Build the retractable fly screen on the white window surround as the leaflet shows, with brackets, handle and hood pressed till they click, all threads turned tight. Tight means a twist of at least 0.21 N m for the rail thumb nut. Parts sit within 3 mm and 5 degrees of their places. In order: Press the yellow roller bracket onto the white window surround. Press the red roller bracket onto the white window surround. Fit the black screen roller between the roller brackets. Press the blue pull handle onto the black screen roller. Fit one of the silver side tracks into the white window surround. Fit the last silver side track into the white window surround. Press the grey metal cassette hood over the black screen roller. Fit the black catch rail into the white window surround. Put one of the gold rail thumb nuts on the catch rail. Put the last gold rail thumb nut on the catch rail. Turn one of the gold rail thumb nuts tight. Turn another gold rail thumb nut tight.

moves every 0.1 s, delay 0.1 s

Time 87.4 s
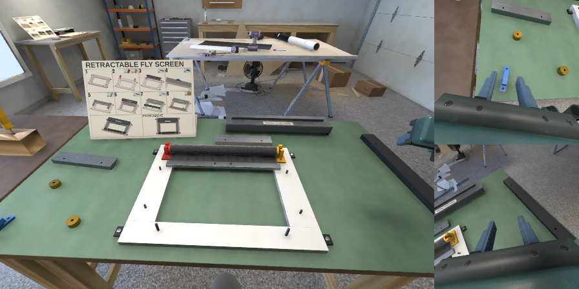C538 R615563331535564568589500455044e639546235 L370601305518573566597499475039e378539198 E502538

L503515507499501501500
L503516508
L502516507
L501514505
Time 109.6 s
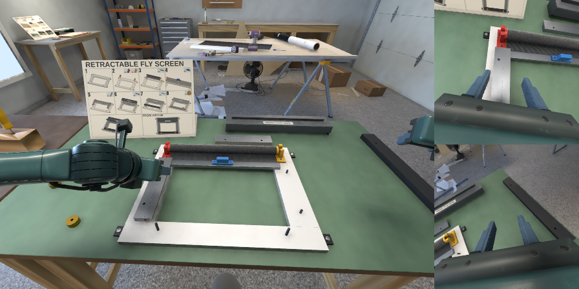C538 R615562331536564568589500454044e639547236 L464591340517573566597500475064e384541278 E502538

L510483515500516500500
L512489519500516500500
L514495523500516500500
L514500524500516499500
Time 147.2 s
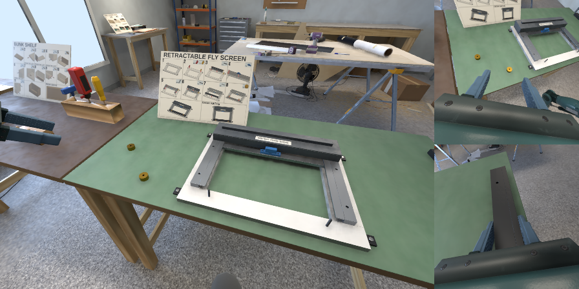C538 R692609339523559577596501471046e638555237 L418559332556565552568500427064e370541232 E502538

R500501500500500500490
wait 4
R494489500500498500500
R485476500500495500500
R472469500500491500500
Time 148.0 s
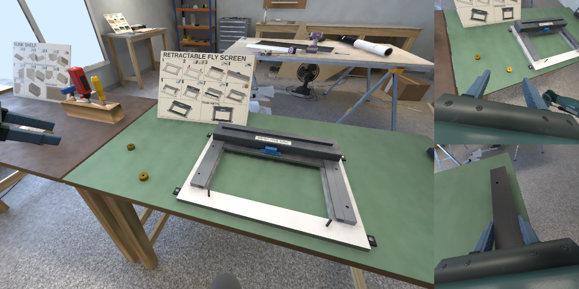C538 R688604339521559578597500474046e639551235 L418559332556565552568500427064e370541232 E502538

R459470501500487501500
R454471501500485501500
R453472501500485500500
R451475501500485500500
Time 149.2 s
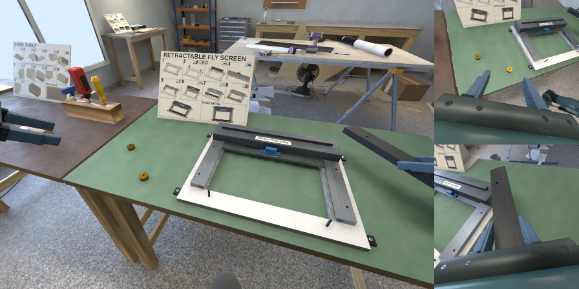C538 R621583339467560573591500540046e639532226 L418559332556565552568500427064e370541232 E502538

R445499499500485500500
R445499499500485501500
R446499498500485501500
R446499498500485500500
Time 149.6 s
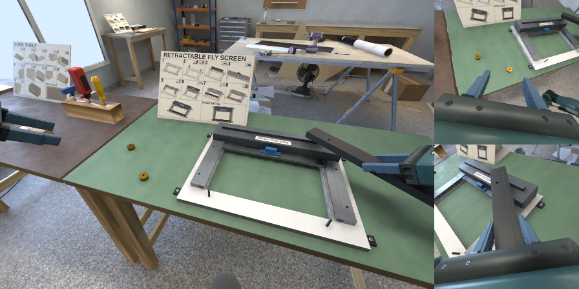C538 R600583338453560565581500558046e639537229 L418559332556565552568500427064e370541232 E502538

R446499499500485500500
R446501498501485500500
R446503498501485501500
R446506497500485501500
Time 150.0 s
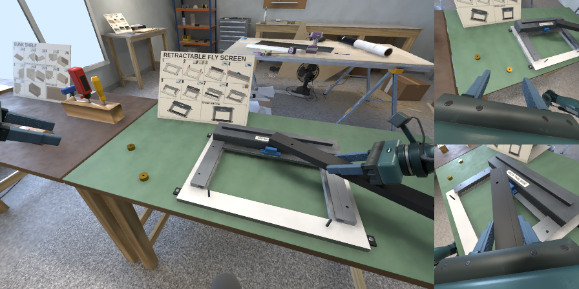C538 R573584337438560551564500577046e637557240 L418559332556565552568500427064e370541232 E502538

R446508497500485500500
R448510497500485500500
R449511497500485500500
R452513497501486500500
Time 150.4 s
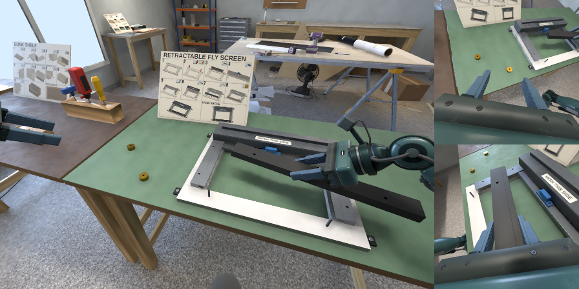C538 R550589336428560535544500590046e629571255 L418559332556565552568500427064e370541232 E502538

R455513497501487500500
R466510498500490500500
R477507498500494500500
R489503499500497500500
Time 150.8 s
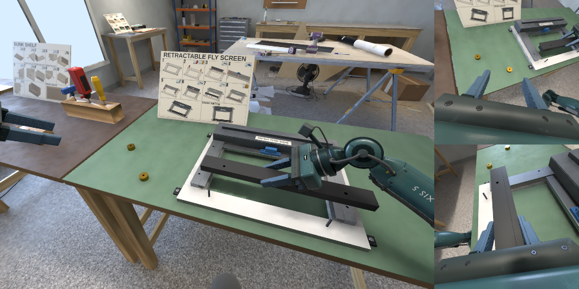C538 R534594335424560524530499595046e621578264 L418559332556565552568500427064e370541232 E502538

hold
hold
hold
R494501490
R487502480
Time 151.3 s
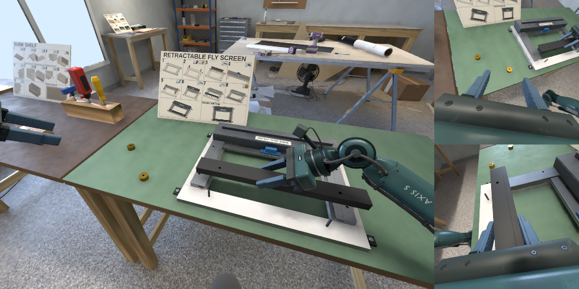C538 R533594335423560524529499596046e621579264 L418559332556565552568500427064e370541232 E502538

R485503476500501500500
R486503478
R490506485
R495508492
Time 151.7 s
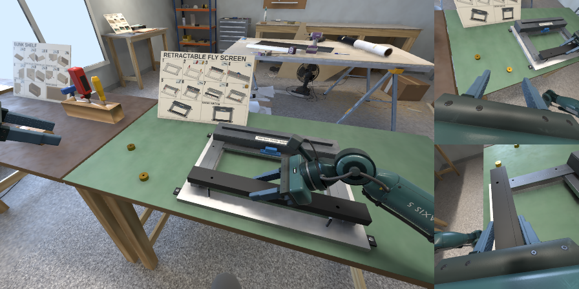C538 R527596325424560524530499595046e622580261 L418559332556565552568500427064e370541232 E502538

R498505496
hold
hold
hold
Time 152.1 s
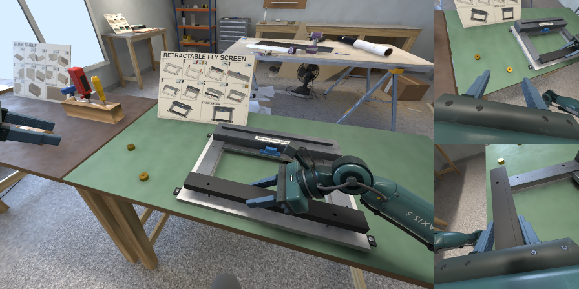C538 R526598324424560524530499595046e622580261 L418559332556565552568500427064e370541232 E502538

R500501501500500499500
R500503501
R500505501
R501506500
R501505500
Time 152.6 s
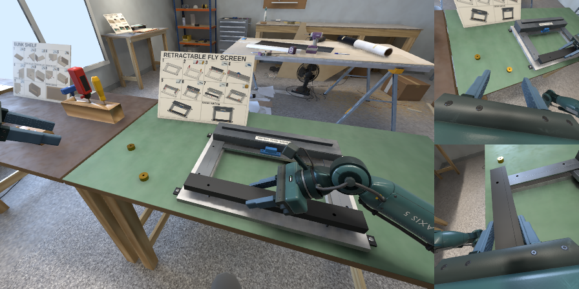C538 R526600324424560524530499596046e622581260 L418559332556565552568500427064e370541232 E502538

R500505500
R500505500
R500505500
R500505500
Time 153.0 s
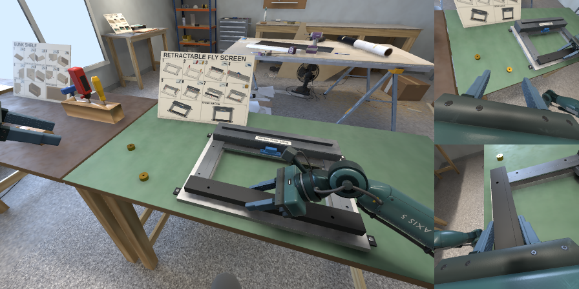C538 R526602324424560524530499595046e621582260 L418559332556565552568500427064e370541232 E502538

R500505500
R500506499
R500506499
R501505500
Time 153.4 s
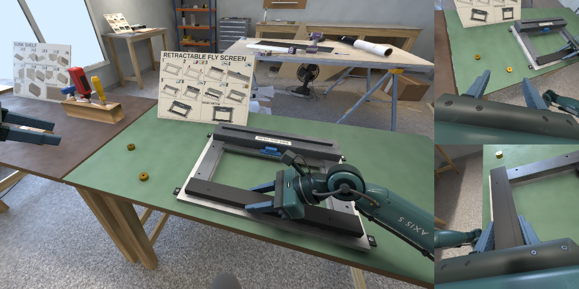C538 R526605324424560524530499595046e621583259 L418559332556565552568500427064e370541232 E502538

R501505500
R500505500
R500505500
R500507500
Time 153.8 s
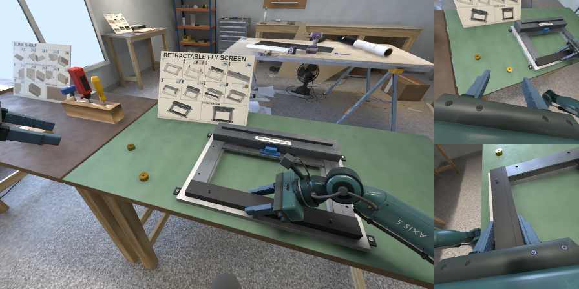C538 R526606324424560524530499596046e621583259 L418559332556564552568500427064e370541232 E502538

R500500500
hold
hold
hold
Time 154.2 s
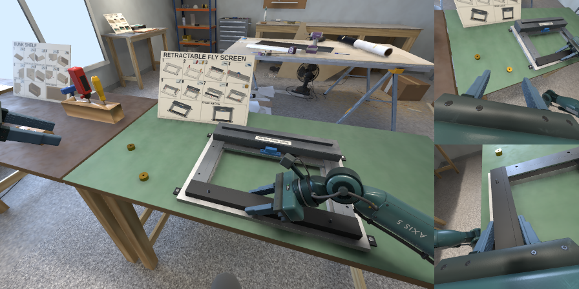C538 R526606324424560524530499595046e621583259 L418559332556565552568500427064e370541232 E502538

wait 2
R500500500500500500518 L513497506499497500500
R501498500 L528495512499494501489
R505487499 L539497517498491502500
R510473498 L543501519498489502485
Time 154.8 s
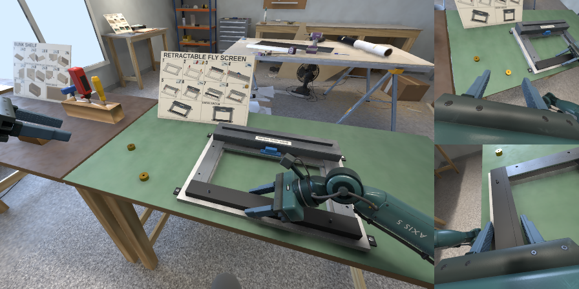C538 R526605324424560524530499595063e622582259 L426558336552566555573500431056e370541240 E502538

R514462499500503499500 L540514518498488502500
R516455501500506499500 L534527515498487501500
R516453502499507499500 L522540510498487501500
R517453503499508500500 L511549506498488501500
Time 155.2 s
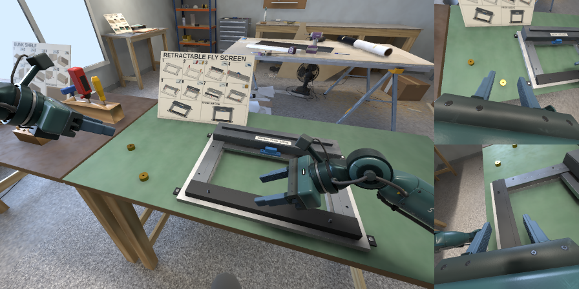C538 R532590324426561528534499594064e626575259 L441564342541568560583500444046e372541251 E502538

R517453503500508500500 L505552505498489501500
R519454503500508499500 L504552504498489502500e505508515
R526458504499508499500 L505550504498489501500
R533463504499508499500 L505546503498490501500
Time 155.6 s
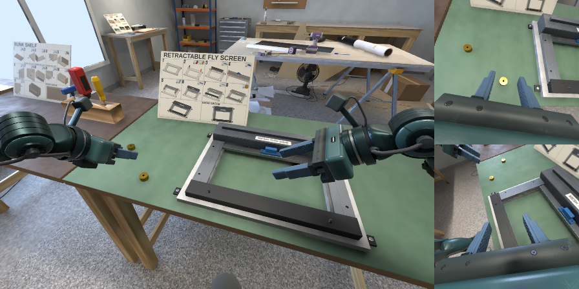C538 R540569325431562537546499589064e630565259 L445587345529571564591500459046e374545258 E502538

R541472504500509499500 L504537502498492501500
R546481504500509500500 L502524502499494501500
R550490505500509500500 L500512501
R552497505500508499500 L500504500
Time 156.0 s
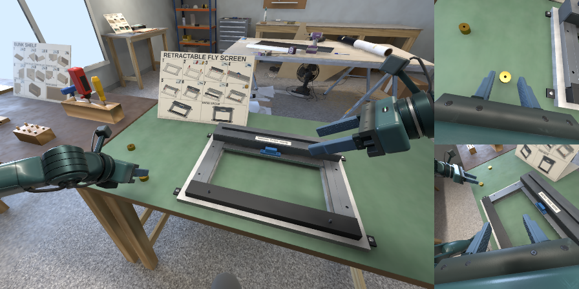C538 R560555326437563546559499581064e637553246 L447603346520573565596500470046e377551265 E502538

R552502504499508499500
R552504504499508500500
R550505504500508500500
R546507503500507499500e499472475
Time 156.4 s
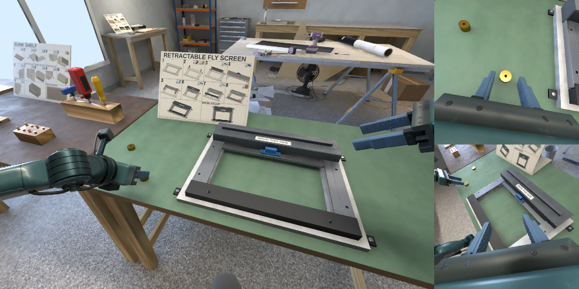C538 R583556328444563553568500573064e639537229 L447604346520573565596500471046e377551265 E502538

R536506502500506499500e498485485
R525505502500504499500e498489492
R512504501e499494496
R503501500500501500500e500500498
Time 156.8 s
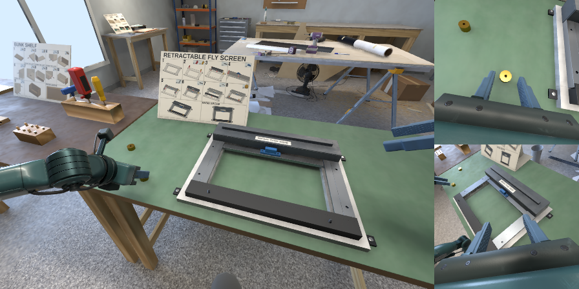C538 R597558329448564557573499568064e639532224 L447603346520573565596500471046e377551265 E502538

R500500500
hold
L500502501
L502510506
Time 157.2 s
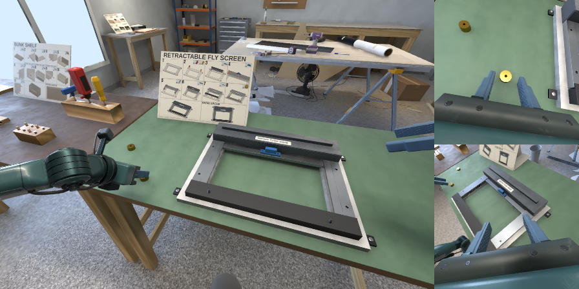C538 R597558329448564557574499568064e639533224 L447604346520573565596500471046e377551265 E502538

L504518511
L504519511
L502516507
L501509503
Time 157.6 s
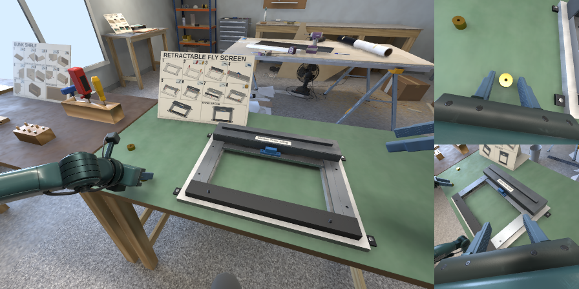C538 R597558329449564557574499568064e639533224 L449611350520573565596500470046e379554269 E502538

L500503501
L500503501500500500460e501498502
L500503501500500500460
L500503501499499501460
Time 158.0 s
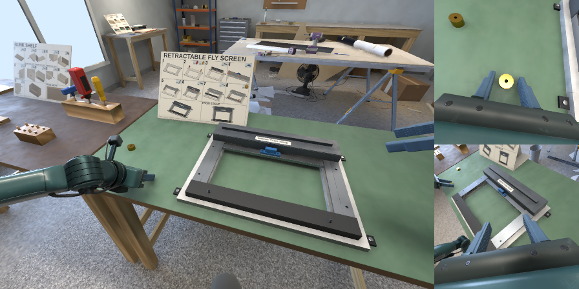C538 R597558329449564557574499568064e639533225 L449612350521573566595500470041e379554269 E502538

L499503501499499501464
hold
L498503501500500500500
hold
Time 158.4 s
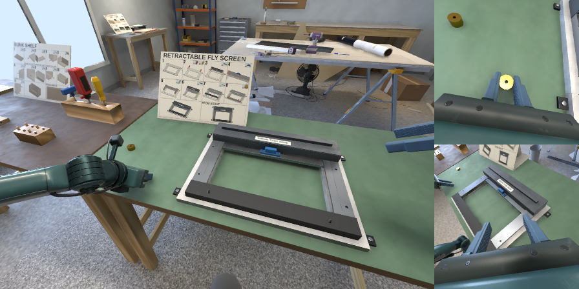C538 R597558329449564557574499568064e639533224 L449612350520573565596500471025e380554270 E502538

hold
L496489499
L493474496
L491461492
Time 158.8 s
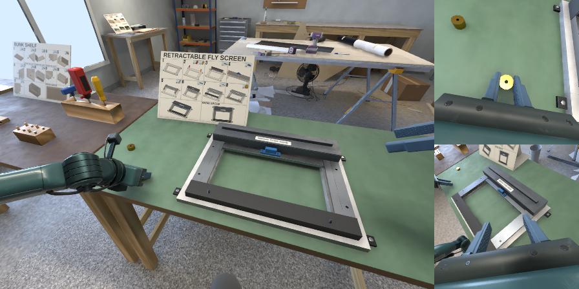C538 R597558329449564557574499568064e639533224 L448606349520573565596500471025e378552268 E502538

L487456488
L482456484
L479459481
L473466477500501500500
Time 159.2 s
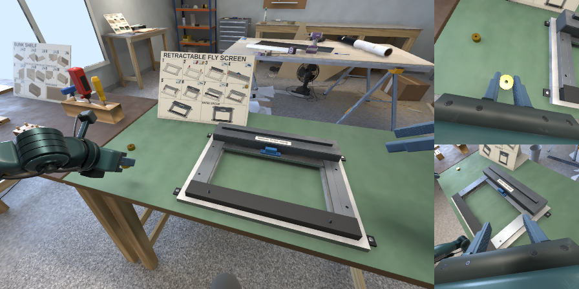C538 R597558329448564557574499568064e639533224 L440587343519573565596500471025e373545256 E502538

L468475473
L464485470
L462494469
L462499468e501497442
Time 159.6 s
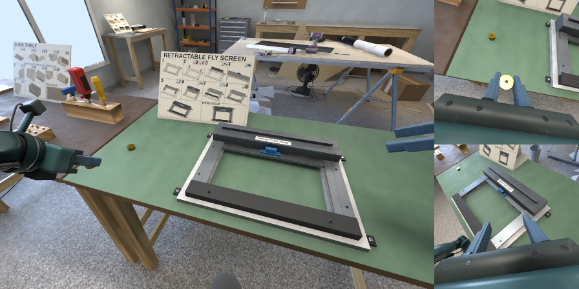C538 R597558329448564557574499568064e639533224 L424580330520573565595501470025e370540232 E502538

L462502468e506499442
L463504469e510499446
L466506472
L474506479500501500500
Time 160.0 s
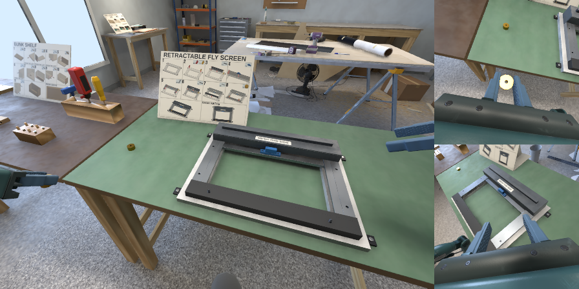C538 R597558329448564557574499568064e639533224 L408581316520573565596501470025e374540208 E502538

L482505486
L490503493
hold
L500500500
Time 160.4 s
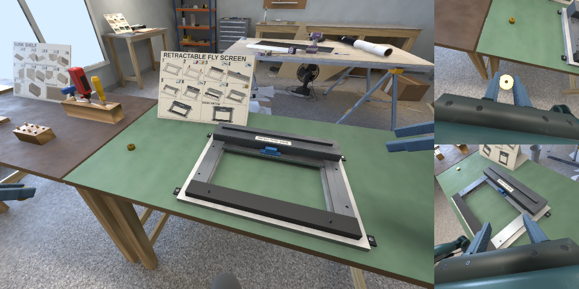C538 R597558329449564557574499568064e639533224 L403582313520573565595501470025e376539203 E502538

hold
E500501
E496512
E491526
E490531
hold
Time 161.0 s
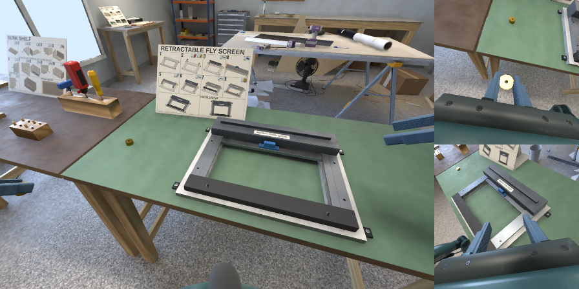C542 R595557332447564556572499569064e639531228 L401581311519573565596501472025e377538201 E501541

hold
hold
hold
hold
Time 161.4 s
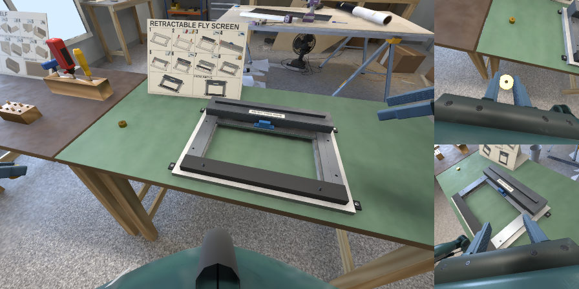C545 R593555334446564555571499570064e639530231 L400580310518573566596501473025e377536199 E500545

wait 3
B501503500
B502508500
B503514500
B505519500
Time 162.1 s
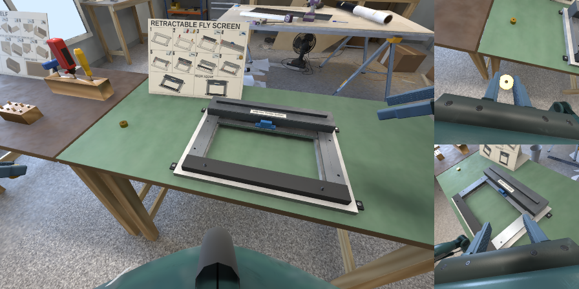C545 R593555334446564555571499570064e639530231 L400580310518573566596501473025e377536199 E500545

B506523501
B507526501
B508529501
B508532500
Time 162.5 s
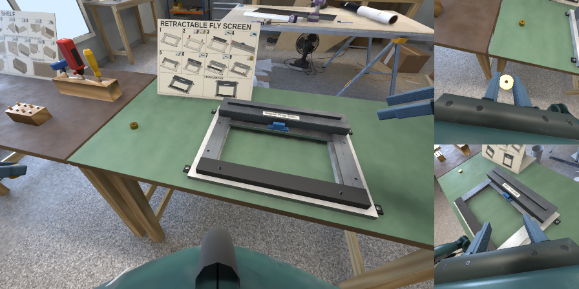C545 R593555334446564555571499570064e640530230 L400580310518573566596501473025e379536199 E500545

B508534500
B509535501
B509536501
B509536501
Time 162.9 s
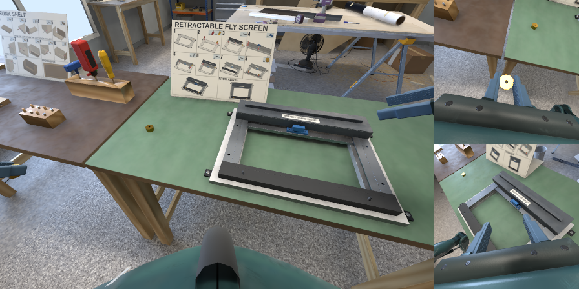C545 R593555334446564555571499570064e639530231 L400580310518573566596501473025e377536199 E500545

B509535501
B509533501
B508530500
B507527500
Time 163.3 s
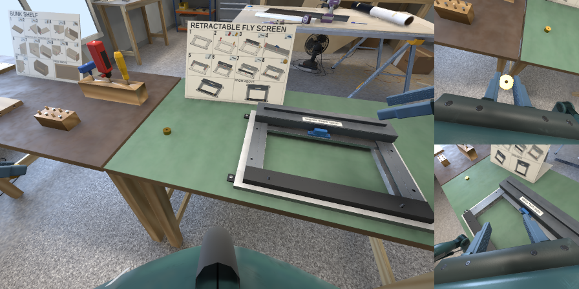C545 R593555334446564555571499570064e639530231 L400580310518573566596501473025e377536199 E500545

B506524501
B505520501
B504516500
B503511500
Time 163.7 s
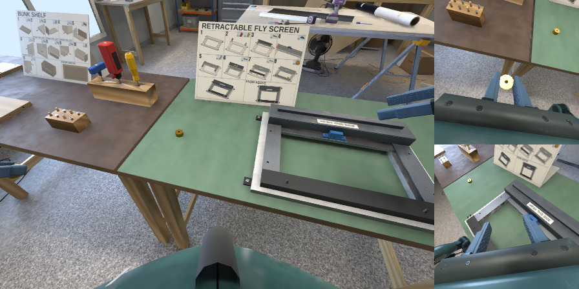C545 R593555334446564555571499570064e639530231 L400580310518573566596501473025e377536199 E500545

B502506500
hold
hold
hold
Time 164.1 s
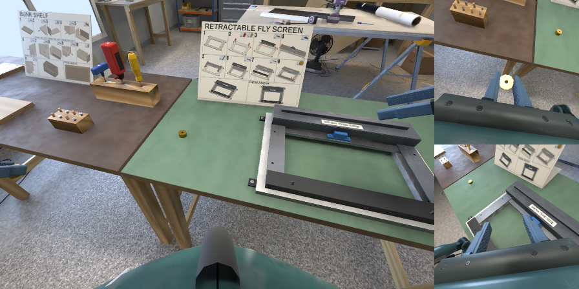C545 R593555334446564555571499570064e639530231 L400580310518573566596501473025e377536199 E500545

hold
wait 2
R499501501500500501500
R497503503499500502500
R495506505498500503500
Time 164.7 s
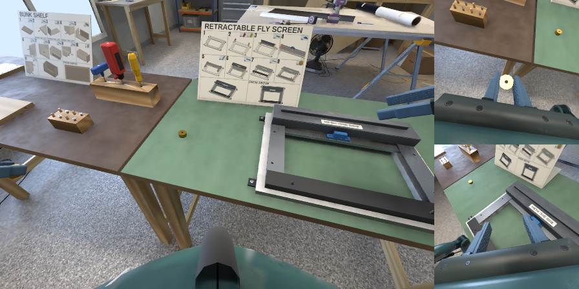C545 R593556334446563555571500570064e639531232 L400580310518573566596501473025e377536199 E500545

R492508507498501504500
R488510510498501506500
R485511512497500507500
R481513514496500508500
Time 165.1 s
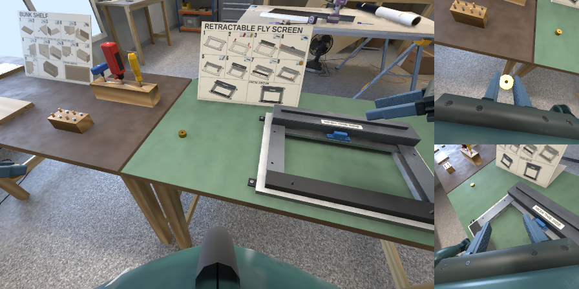C545 R589559338441561553571508570064e639538238 L400580310518573566596501473025e377536199 E500545

R476515515495500509500e498524525
R470515516494499509500e495524527
R464514517494499508500e492525531
R459516517493498508500e488525535
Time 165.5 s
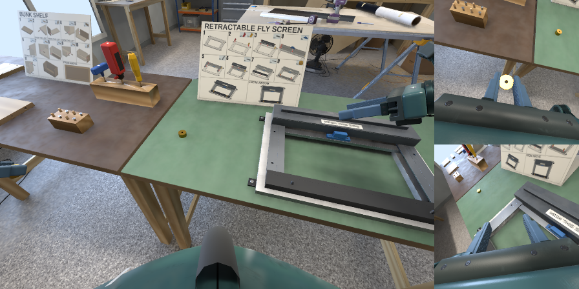C545 R577566345433557548569523569064e637549250 L400580310518573566596501473025e377537199 E500545

R453515517493497508500e484525538
R446514516492496507500e480523540
R441513514492496506500
R439512513492497503500
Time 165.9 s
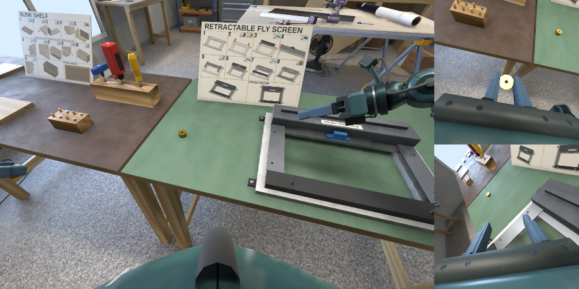C545 R555573352424554537561539569064e627560268 L400580310518573566596501473025e377536199 E500545

R441514513491498499500
R443515513492499494500
R444515512493501491500e460505541
R446512512495503489500e457501539
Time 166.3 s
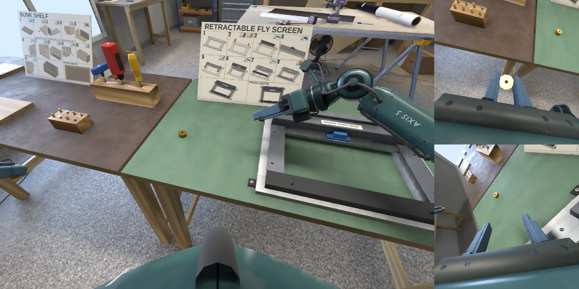C545 R528579358426561528561545565064e611564287 L400580310518573566596501473025e377536199 E500545

R448509511497504488500e455496536
R451506511499505487500e454492532
R455503511501507487500e455489527
R459499511504509487500e456486523
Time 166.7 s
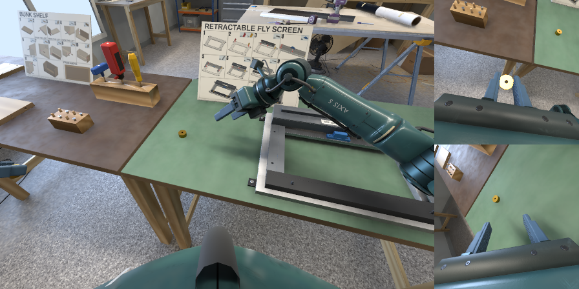C545 R505583363440575529573536558064e591561302 L400580310518573566596501473025e377536199 E500545

R463495510507510488500e458485519
R466491509508510489500e461485514
R470488508509510491500e462485511
R473487507509509493500
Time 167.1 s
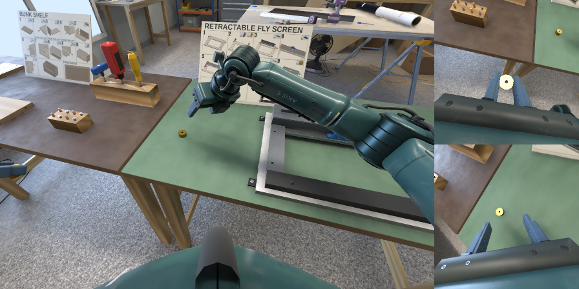C545 R489580368460580545586516548064e573554308 L400580310518573566596501473025e377536199 E500545

R477487505509508494500
R480486503509507496500
R483488502508505497500
R487490502506504498500
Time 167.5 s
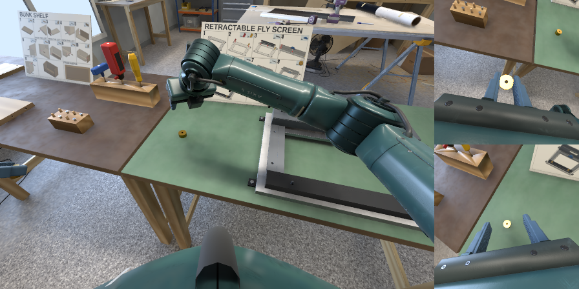C545 R480575370471576558592504540064e563550310 L400580310518573566596501473025e377536199 E500545

R491493501504503499500
R496496500503502499500
hold
R500500500
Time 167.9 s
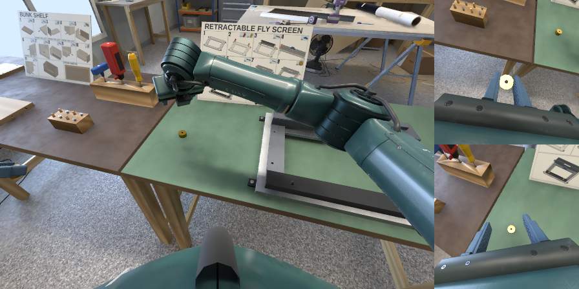C545 R476571370477573565594499535064e558547310 L400580310518573566596501473025e377536199 E500545

hold
hold
R500513500500499501496
R500526500500499501490
R500534499
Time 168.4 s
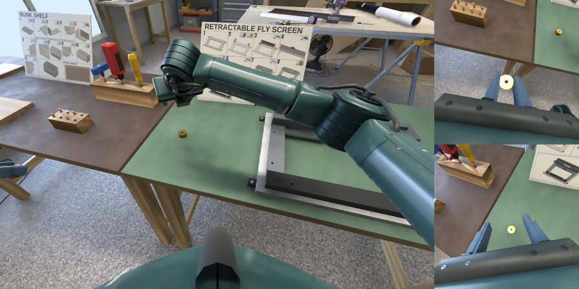C545 R476576370476573564593500536057e559551310 L400580310518573566596501473025e377536199 E500545

R500537499500500500495
R500537499
R500535499499500500497
R500528499
